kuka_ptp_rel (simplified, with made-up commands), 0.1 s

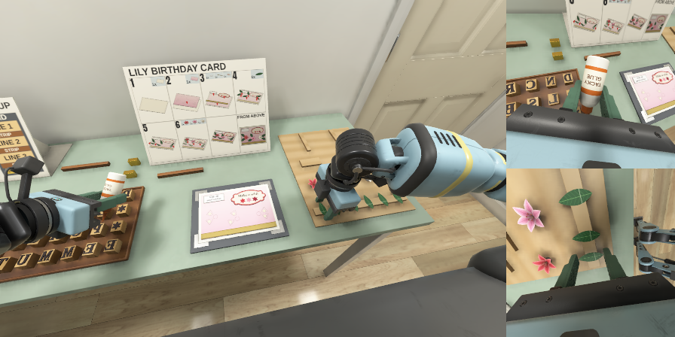R joints 99 57 -82 123 -104 88 -25, 418 -251 19, 0 0 -100, -100 0 0, 45. L joints 91 78 -74 136 46 -48 46, 488 261 109, 67 -32 -66, -43 -90 0, 33. Torso joints 386. Base. Head -10 49. Camera 199 -14 479, 64 -12 -76, -18 -98 0

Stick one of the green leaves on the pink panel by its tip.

R: PTP_REL {A1 0.43, A2 -0.48, A3 0.25, A4 0.06, A5 0.46, A6 0.56, A7 -0.04}
R: GRIP(42.6)
L: GRIP(23.4)
